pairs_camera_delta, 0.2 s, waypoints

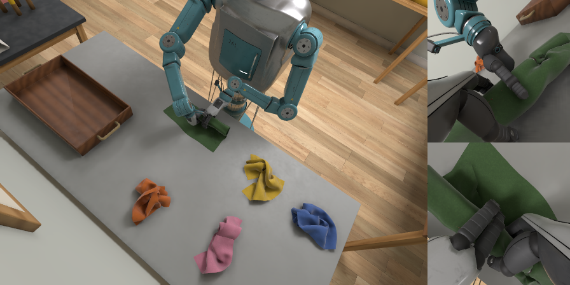R -55 -149 1169, 50 -43 75, -35 70 63, 8, tips 15 34 123, 21 58 124, 4 55 123. L -24 -106 1160, -24 60 76, 56 -56 61, 63, tips 15 -7 125, 21 -86 126, 4 -84 125. Base. Camera 1792, 12 -47 -87

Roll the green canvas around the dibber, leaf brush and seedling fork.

R: position x=+0 y=+0 z=+1 rotation rx=+0.2 ry=+0.2 rz=-0.1 grip=-8 thumb thumb_x=+2 thumb_y=+9 thumb_z=-2 index index_x=+0 index_y=-6 index_z=-2 middle middle_x=+0 middle_y=+1 middle_z=+0 | L: position x=+0 y=+0 z=+0 grip=-7 thumb thumb_x=+0 thumb_y=-4 thumb_z=+0 index index_x=+0 index_y=+5 index_z=+0 middle middle_x=+0 middle_y=+5 middle_z=+0 | base forward=+0 left=+0 turn_left=+0.0
